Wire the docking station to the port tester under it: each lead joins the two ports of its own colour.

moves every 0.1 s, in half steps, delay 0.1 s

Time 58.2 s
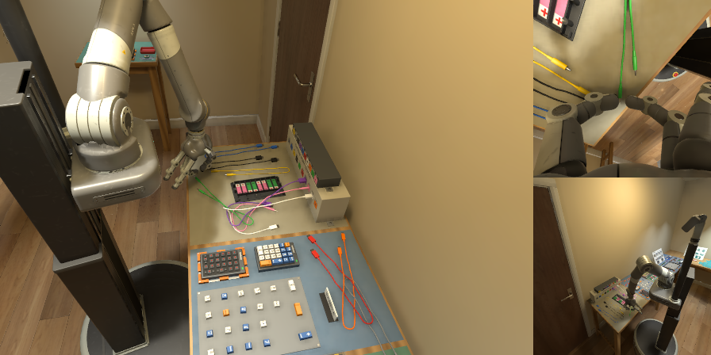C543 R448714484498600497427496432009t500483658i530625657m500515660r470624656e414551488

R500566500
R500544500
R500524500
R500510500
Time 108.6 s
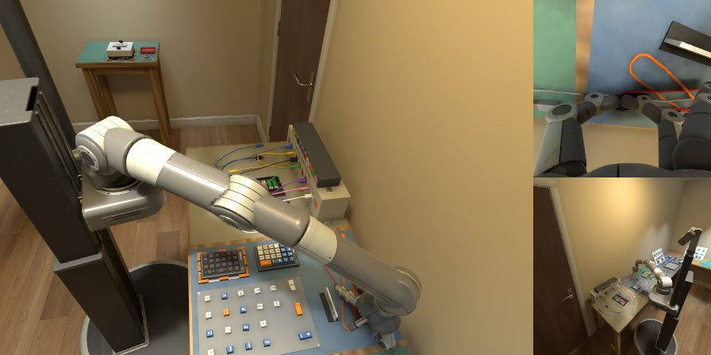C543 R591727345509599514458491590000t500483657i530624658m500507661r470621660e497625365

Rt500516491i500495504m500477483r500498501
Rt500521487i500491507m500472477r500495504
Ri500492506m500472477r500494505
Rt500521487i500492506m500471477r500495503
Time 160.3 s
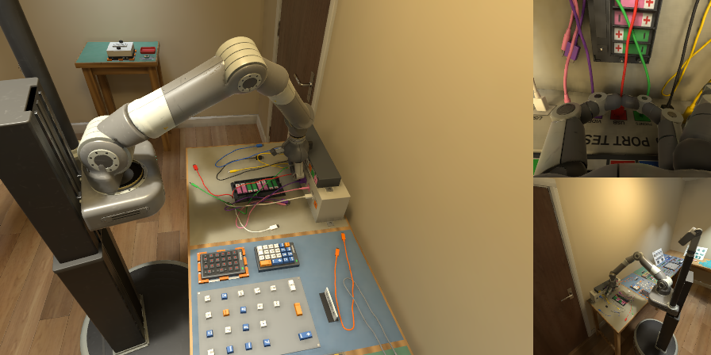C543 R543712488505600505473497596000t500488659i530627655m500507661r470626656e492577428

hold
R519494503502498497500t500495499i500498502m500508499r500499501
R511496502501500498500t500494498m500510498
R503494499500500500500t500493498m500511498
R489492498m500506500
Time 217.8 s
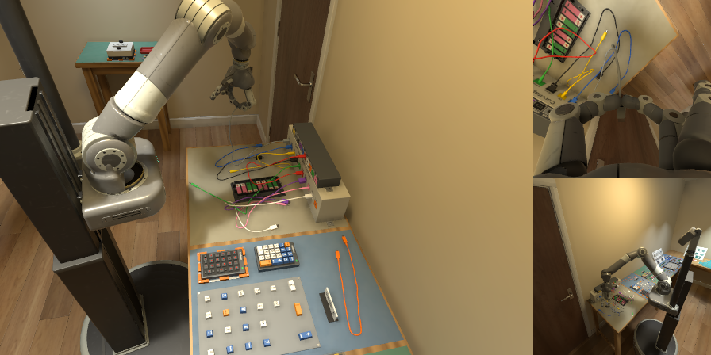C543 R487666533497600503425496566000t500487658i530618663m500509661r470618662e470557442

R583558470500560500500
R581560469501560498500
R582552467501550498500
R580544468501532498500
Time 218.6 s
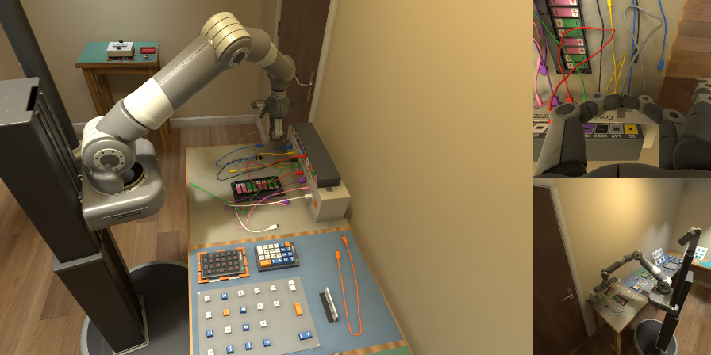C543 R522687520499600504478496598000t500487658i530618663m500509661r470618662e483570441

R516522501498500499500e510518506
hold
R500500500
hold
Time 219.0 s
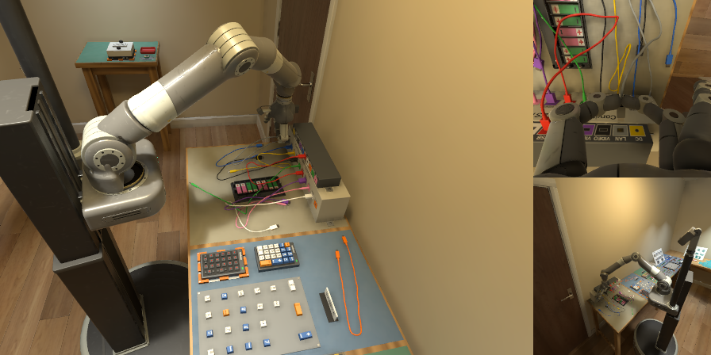C543 R527691520499600503478497598000t500487658i530618663m500509661r470618662e485574443

hold
hold
R510496504500502496500
R519494507499506490500
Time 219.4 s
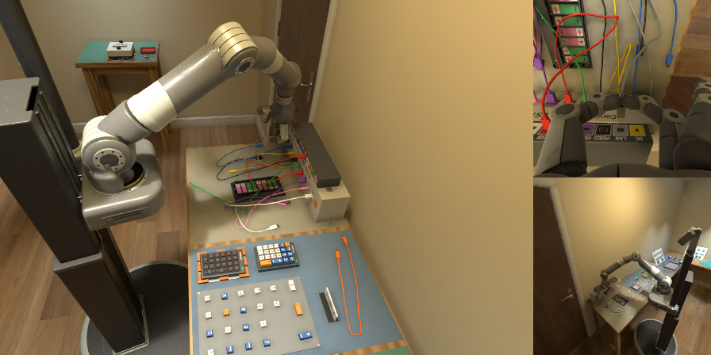C543 R527691520500600503479497598000t500487658i530618663m500509661r470618662e485574442

R521496508499506490500
R517498506498504492500
R512500503
R509504501
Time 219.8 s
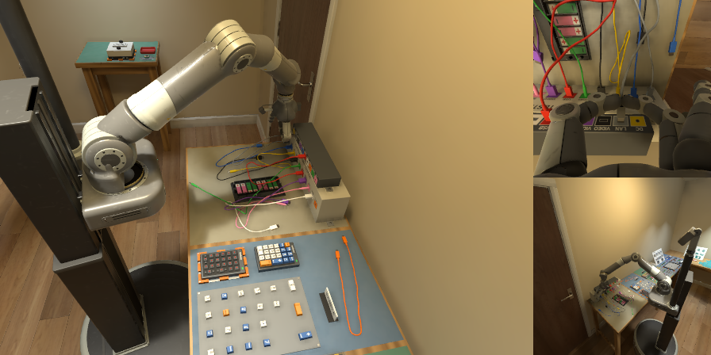C543 R531690522506600502482499598000t500487658i530618663m500509661r470618662e484574445

R507506500
R506506502
hold
hold
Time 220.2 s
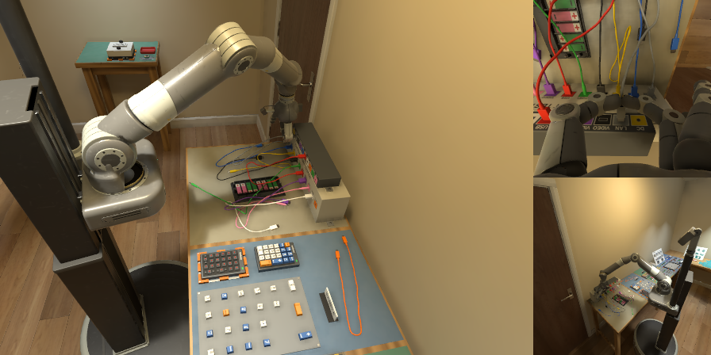C543 R533692522506600502482499598000t500487658i530618663m500509661r470618662e485575446

R500500500
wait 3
R504498500
R511496502
R512496503501492498500
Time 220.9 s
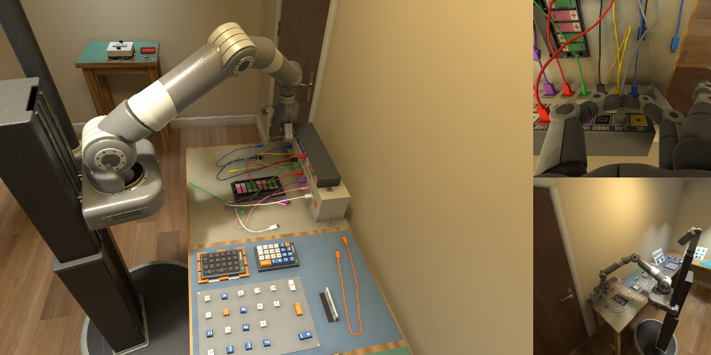C543 R533692522506600502482499598000t500487658i530618663m500509661r470618662e485575446

R513496501502486497500
R519496500502486497500
R523498501499490497500
R528498504499494497500
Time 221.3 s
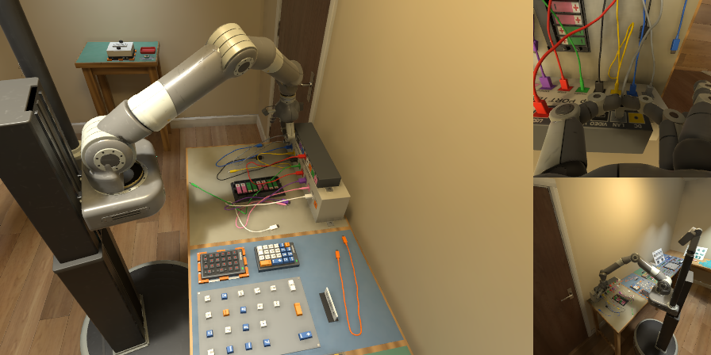C543 R535691523507600504475498597000t500486658i530618663m500509661r470618662e485576445

R533496504
R533496504
R531496503
hold
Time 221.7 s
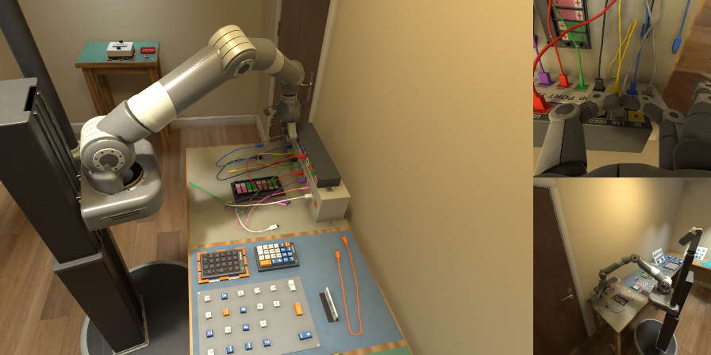C543 R536691523507600503473499596000t500486658i530618663m500509661r470618662e486577446

hold
R516496501
R507496500500500500500t500502499i500502499m500498498r500502499
R501490498t500499499i500505496m500503499r500505497
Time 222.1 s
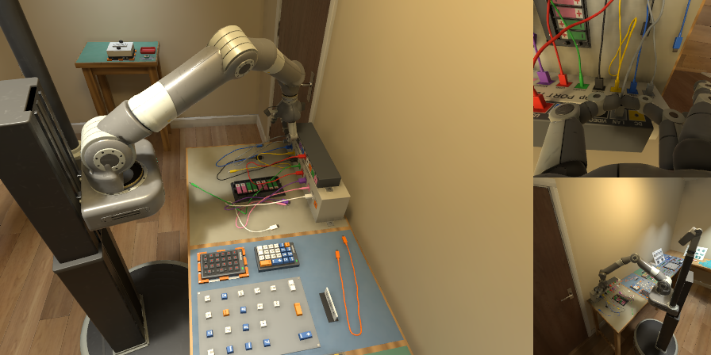C543 R536691523508600503473499596000t500486658i530618663m500509661r470618662e486576446

R494480498t500497499i500506495m500506499r500506495
R479464496m500506500
R459460493500502500500t500497500
R439470488502516501500
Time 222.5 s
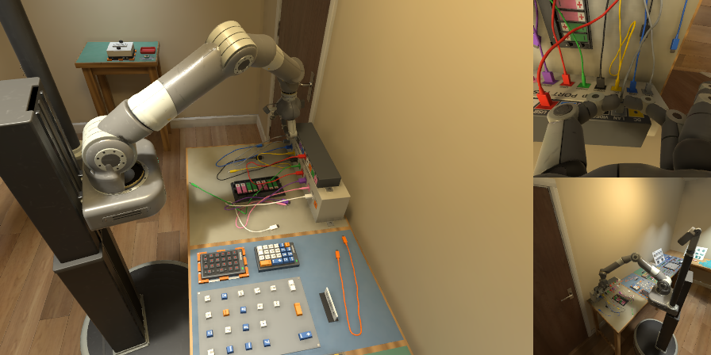C543 R533686522508600503473499596007t500484658i530624657m500514660r470624658e482570444

R428488483501534503500t500499500
R438502482502554504500
R455510486503570502500
R465512485503578502500e477480507
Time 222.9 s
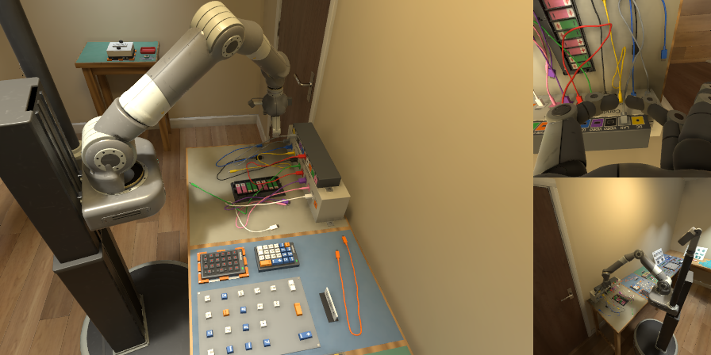C543 R520683519508600503498497600009t500483657i530625657m500515660r470624657e476563442

R464512486505578503500
R462512485505578503500
R464512486504578500500
R464510486503576499500
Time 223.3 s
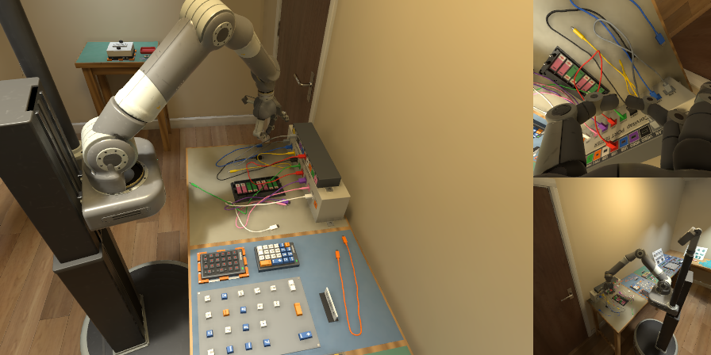C543 R512686516508600502556494583009t500483657i530625657m500515660r470624657e470558444

R465510485503576499500
R465512485504578498500
R465512485504578498500
R464512486502578497500
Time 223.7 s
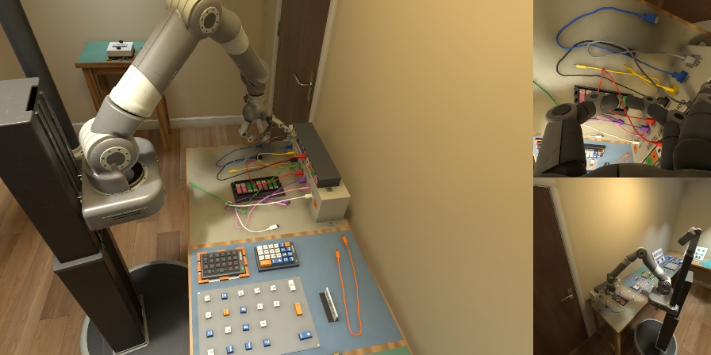C543 R504689512509600500593491536009t500483657i530625657m500515660r470624657e462554448

R463512488502576497500
R463512488502576497500
R464512486500578496500e470496521
R464512486499578497500
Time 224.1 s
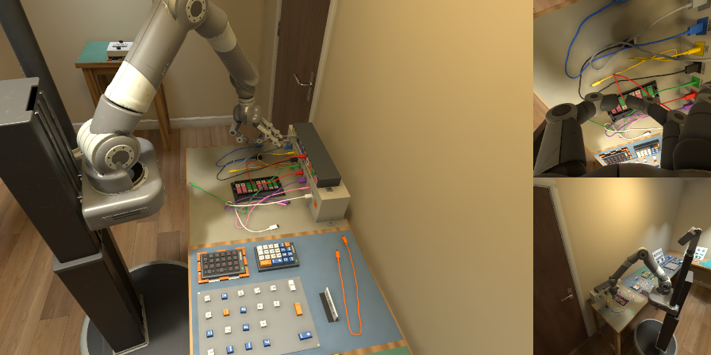C543 R496692509510599496597489477009t500483657i530625657m500515660r470624657e454551454

R465512488499576497500
R468510487498572496500
R470510488498566496500
R477508492498550496500
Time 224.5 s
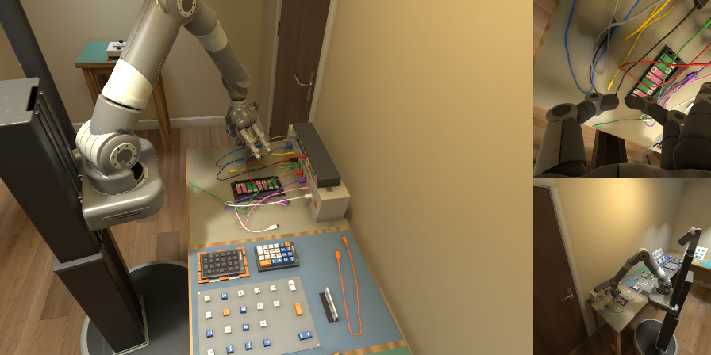C543 R488694506509599490567486427009t500483657i530625657m500515660r470624657e448551459

R485506493498534499500
R490502496500516500500
R498500499500504500500
hold
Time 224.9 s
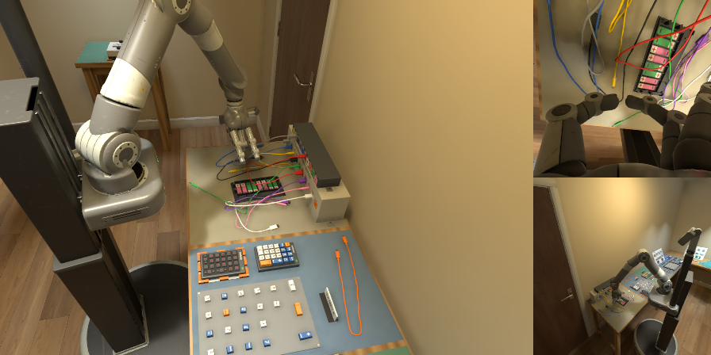C543 R485696504507599487544485412009t500483657i530625657m500515660r470624657e444551461

R500500500
hold
hold
R500520500498494499500
R502544501498488499500
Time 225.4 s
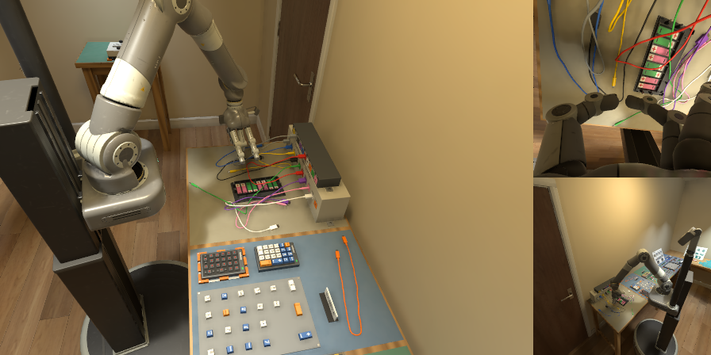C543 R485696504507599486544485412009t500483657i530625657m500515660r470624657e444551461

R503564502498482499500
R503574502498482499500
R502580501498488499500
R500580500
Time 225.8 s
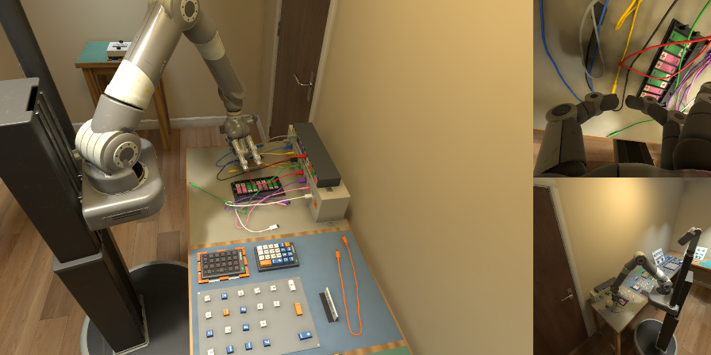C543 R485709505509599485554483418009t500483657i530625657m500515660r470624657e448559469

R500572500
R498560499e517540525
R500540500
R500524500
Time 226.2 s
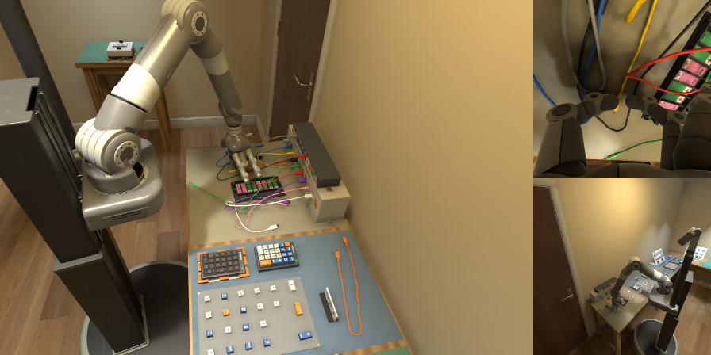C543 R485725505510598485556482419009t500483657i530625657m500515660r470624657e452570477

hold
R499506497500498500500
Rt500499502
hold
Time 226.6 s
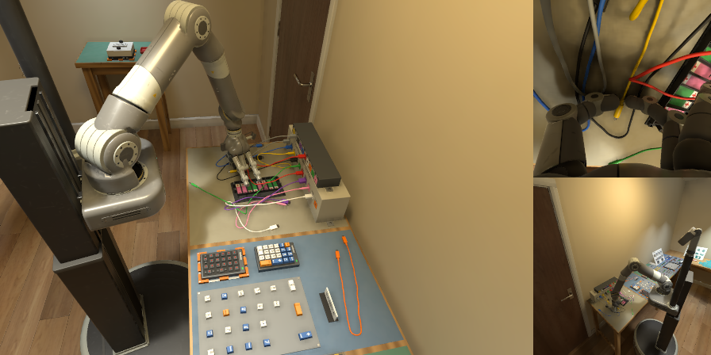C543 R485727505510599486556483419008t500484656i530625657m500515660r470624657e453571478

hold
Rt500504502m500495500
hold
Rt500504501m500495500
R503506492t500504501m500495500
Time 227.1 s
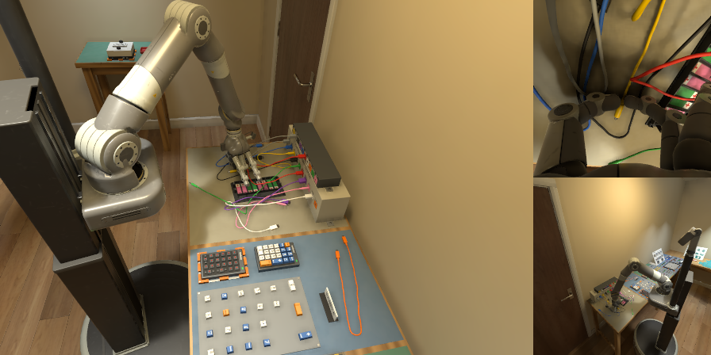C543 R485727506510599487556484419003t500486657i530625657m500512660r470624657e453571477

R503500492m500499500
R503490492t500502499m500495497r500499501
R502470494t500503497i500498502m500493496r500496503
R500446500t500503497i500496503r500495505
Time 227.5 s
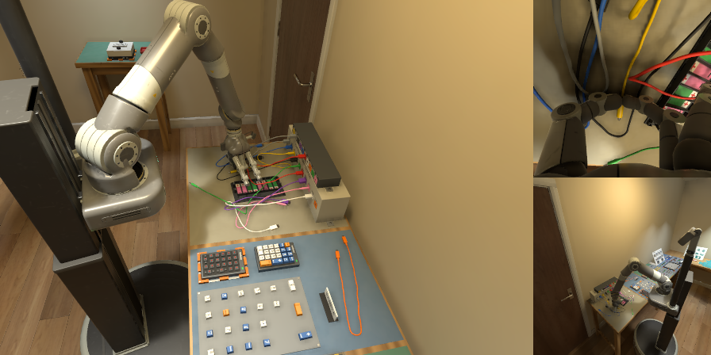C543 R485726505510599486556483419000t500488658i530625657m500509660r470624657e453571477

R499428502t500504497i500496504m500492496r500495505
R498420499i500496503m500492496r500493505
R500414500t500505497i500494504m500491495r500497502
R500412500t500506497i500495504m500490495r500498501
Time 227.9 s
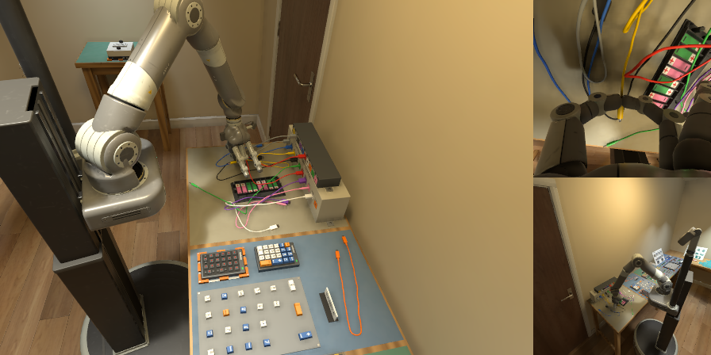C543 R485712505510599486556483419000t500487658i530620661m500508660r470618663e448560470

R494412501500492500500i500495504m500490494r500497502
R487408501499478502500t500507496m500489494r500496503
R475406503499458502500i500497502m500488493
R460412503501436503500t500508495r500498502
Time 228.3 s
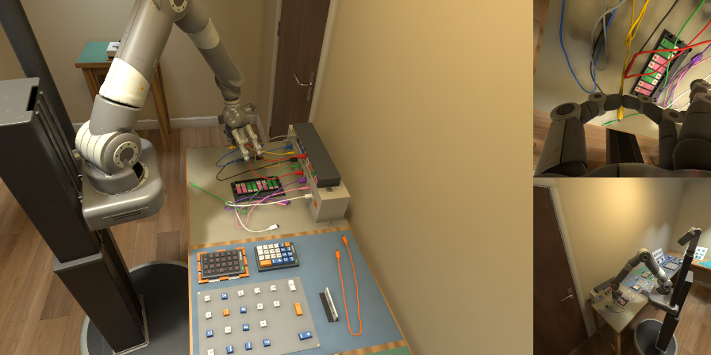C543 R484692505511599487563483424000t500488658i530614666m500508660r470614665e442549459

R453414503501422503500i500498501m500487492r500498501
R452414505501418503500
R458418507500418504500t500509495i500498501m500485491r500498501
R466424509500420504500
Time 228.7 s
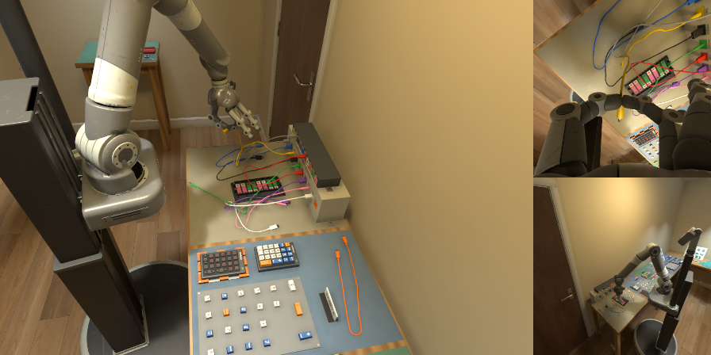C543 R474672506515599496594485469000t500488658i530611667m500508660r470611667e433537443

R494448520500420504500t500510494m500484490r500498501
R537484535498422503500t500511493i500499501m500483489r500498501
R569510548497422505500
R577518551497422505500t500512493i500498501m500482488r500499501e579530529
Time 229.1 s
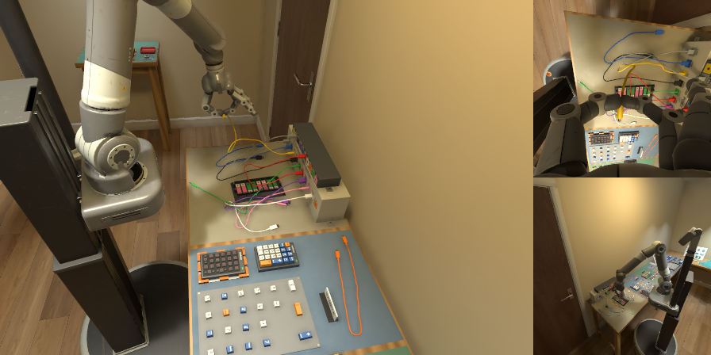C543 R473660511513599504595486530000t500488658i530610668m500508660r470609668e431535435

R575518543500422504500t500512492i500498501m500481487r500499501
R576528526501422503500
R579542514500420500500t500513492i500498501m500479486r500498501
R579554503497418501500
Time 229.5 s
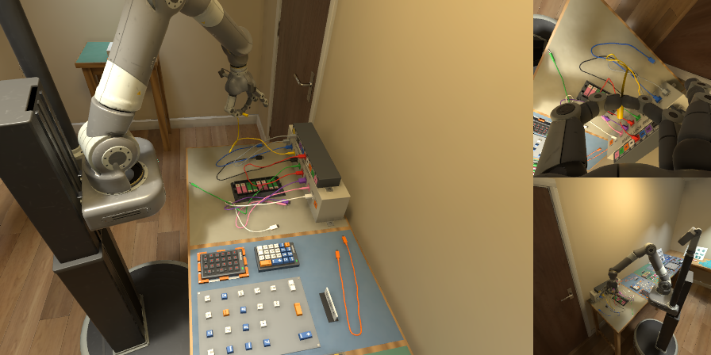C543 R490665520506600508561491579000t500488658i530608669m500508660r470608669e448542441

R579558495497418501500t500514491i500498501m500478485r500497502
R577558494500420500500
R575554500500428500500t500515490i500498502m500476483r500498501
R572544517498450499500
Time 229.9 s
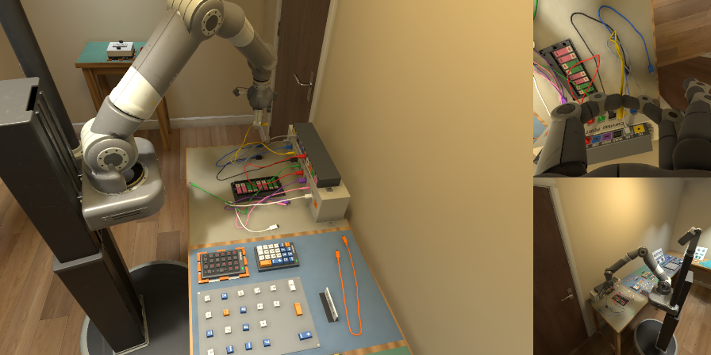C543 R507678521500600507503493600000t500488658i530606670m500508661r470605671e467555443

R566536534499474497500t500516489i500497502m500475482r500498501
R555532540501490498500
R545530531t500517489m500474481r500498501
R533528516t500518488i500498501m500473480r500498501
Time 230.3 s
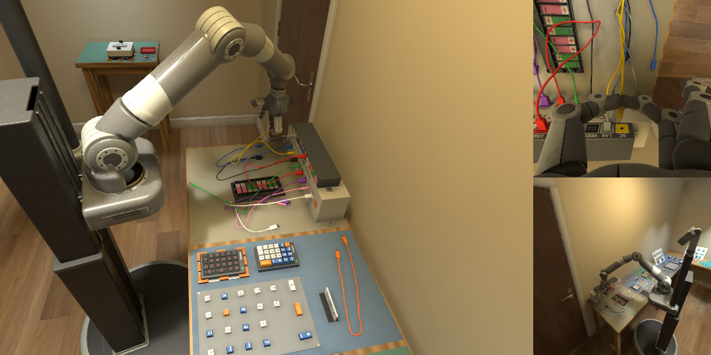C543 R522687527498600506477493597000t500488658i530603673m500508661r470603672e479569448

R520522506
R509510501t500518487i500498501m500472478r500498501
hold
Rt500519486i500498501m500470477r500497501
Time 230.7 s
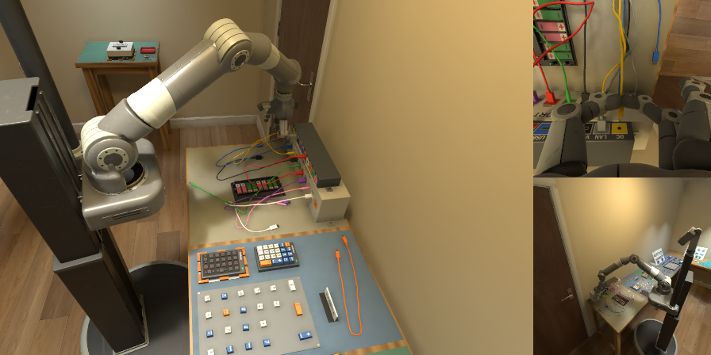C543 R527691529498600507477493597000t500488659i530601673m500508661r470601673e482575451

hold
Rt500520486i500497501m500469476r500498501
hold
Rt500521484i500498501m500468474r500498501
hold
R502500501499500502500t500522484i500498501m500467473r500498501
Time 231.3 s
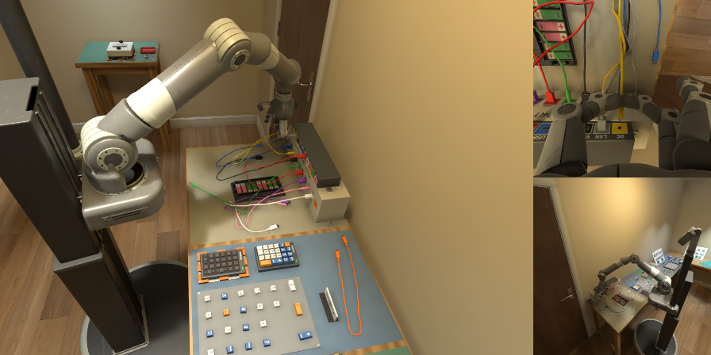C543 R527691529499600507478493597000t500488659i530597675m500508661r470597675e482575451

R506498502495500504500
R510496504492502505500
R511496505491502506500i500499501m500466472r500498501
R511496505491502506500
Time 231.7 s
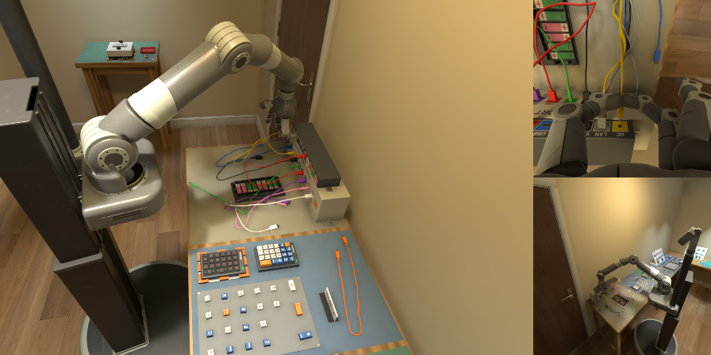C543 R528691530496600503478496598000t500489659i530596676m500508662r470596675e482577453

R512496503491502506500
R510498504493502507500
R508500503495500504500
R511504502497500501500
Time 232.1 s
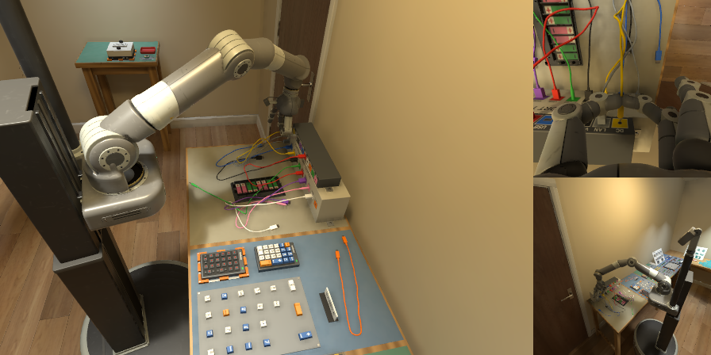C543 R530690530491600497480501598000t500489659i530595677m500508662r470595676e483583458

R509504501
R506504502
R506504502
R506504502
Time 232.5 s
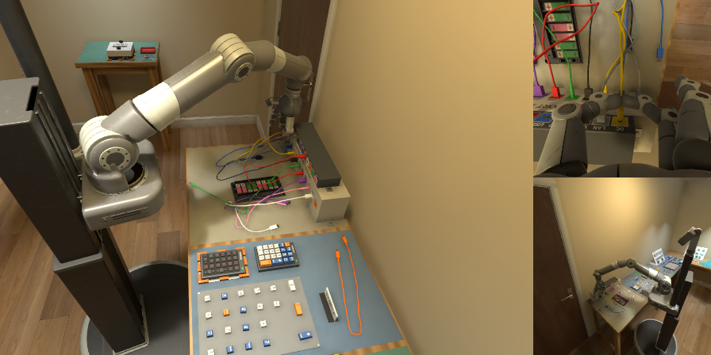C543 R532691531490599496480502598000t500489659i530595677m500508662r470595676e484587460

hold
R503502499
hold
hold
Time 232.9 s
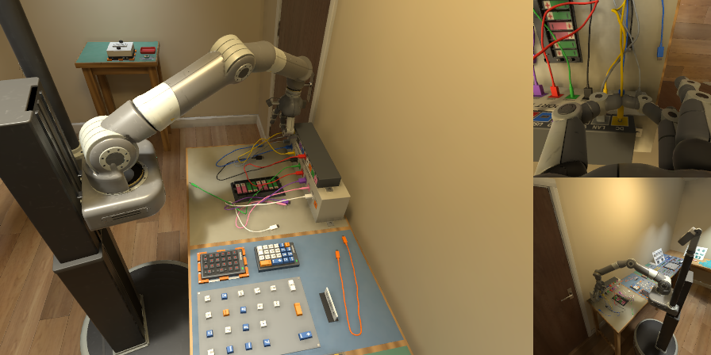C543 R532691531491599496480502598000t500489659i530595677m500508662r470595676e484587460

R504496498
R506492499
R507492500
R506492502501498498500
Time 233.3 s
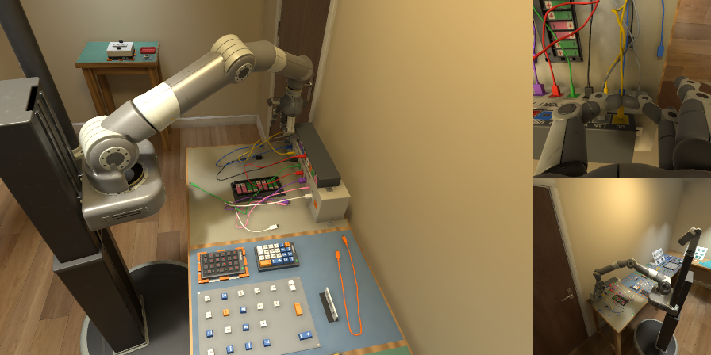C543 R533691531490599496480502598000t500489659i530595677m500508662r470595676e484587460

R506492502502498494500
R506494502502496489500
R506494502502496489500
R506492502502496489500t500523482m500466471
